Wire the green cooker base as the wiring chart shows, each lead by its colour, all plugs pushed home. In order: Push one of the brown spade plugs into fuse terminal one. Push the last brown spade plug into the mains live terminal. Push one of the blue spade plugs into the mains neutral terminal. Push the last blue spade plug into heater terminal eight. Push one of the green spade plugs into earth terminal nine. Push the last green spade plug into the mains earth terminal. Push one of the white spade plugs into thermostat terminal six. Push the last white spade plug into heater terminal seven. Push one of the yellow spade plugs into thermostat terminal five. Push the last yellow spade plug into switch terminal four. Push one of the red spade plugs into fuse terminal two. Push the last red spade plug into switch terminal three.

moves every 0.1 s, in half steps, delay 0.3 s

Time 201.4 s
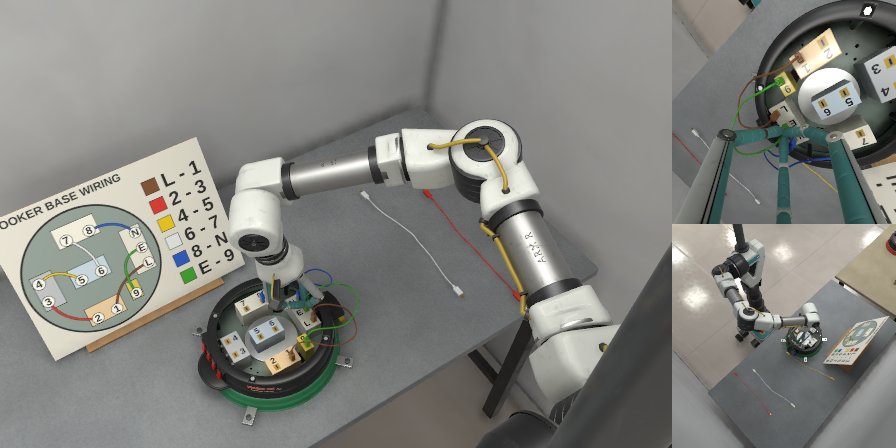C550 R489756416523596514415513551001t500491699i504502698m493504699e557660413

Rt500498500i504502501m499501500
Rt500493501i510505502m494504501
Rt500492501i511506502m493504501
Rm493504501
Rt500498500i503501500m497502500
hold
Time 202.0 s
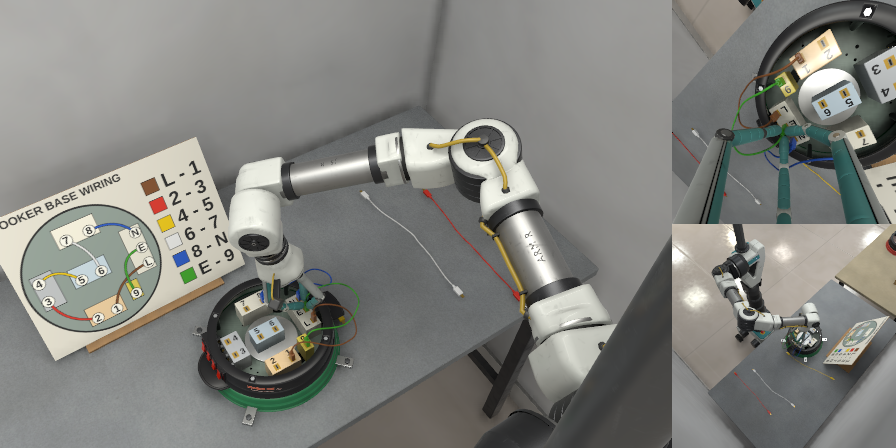C550 R490756416523596513415513551011t500487699i509505699m490506699e557660413

hold
R501490497
R501480497
R499464498
R499448498
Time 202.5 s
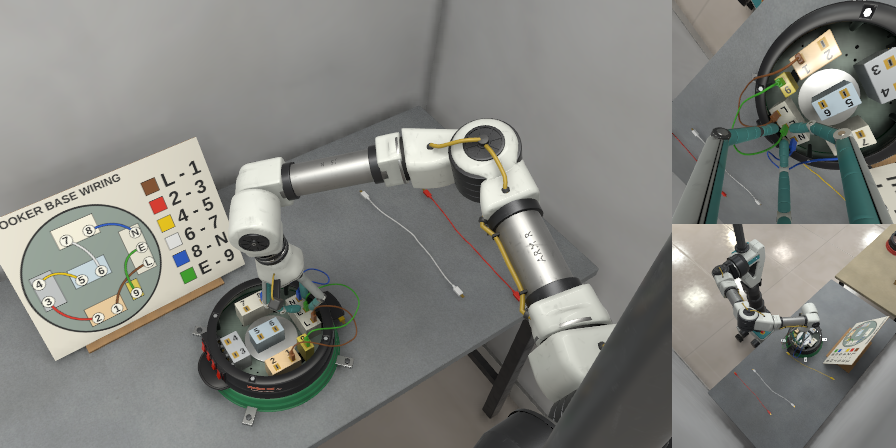C550 R490756416523596513415513551019t500484700i514508699m486508699e558660414

R497436499e509466495
R496430505500498500500t500498500i502501500m499501500e503466494
R488430516500496500500e495466491
R481438524500494500500i501501500
R481452527500494500500
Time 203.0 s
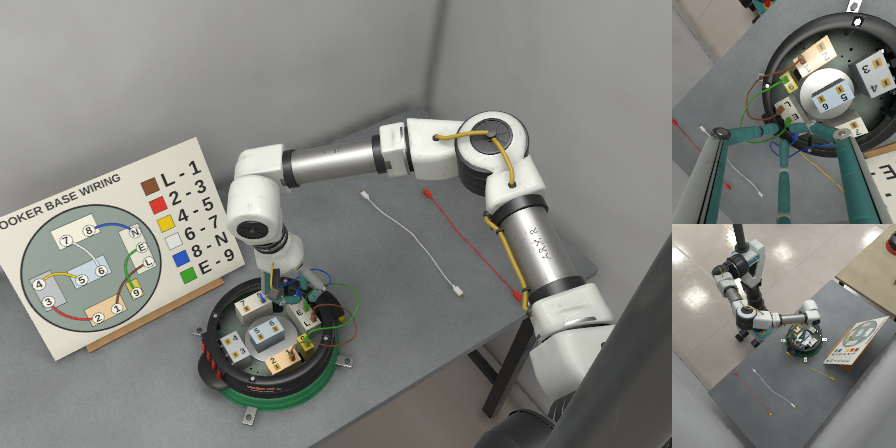C550 R490749416523596513415513551020t500484700i514508699m486508699e559656413

R481466524500494500500
R488480516
R495490507502498499500
R498496501
hold
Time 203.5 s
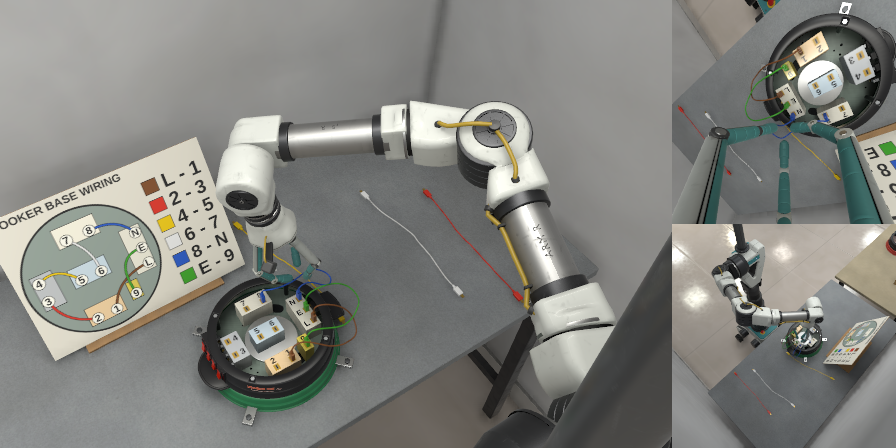C550 R486737422522597514413513548023t500482700i516509700m485509699e558650412

hold
hold
R498516497t500502499i497499499m502498499
R498536497t500506498i493496498m507496498
R500554496t500501500i498499500m501499500
R501558497t500504499i495497498m505497498
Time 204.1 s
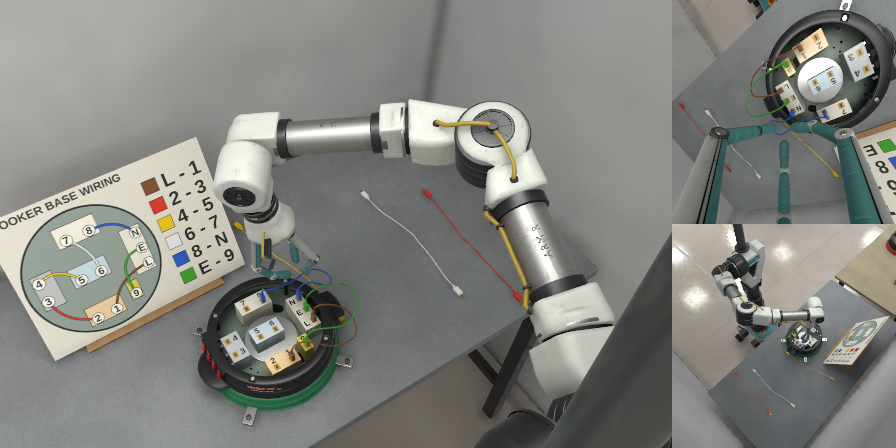C550 R486737423523596514413513547023t500482700i516509699m485509699e557650411

R501558497t500498501i503502501m497501501
R501556497
R500548496
R498538497m499501501
R499522498
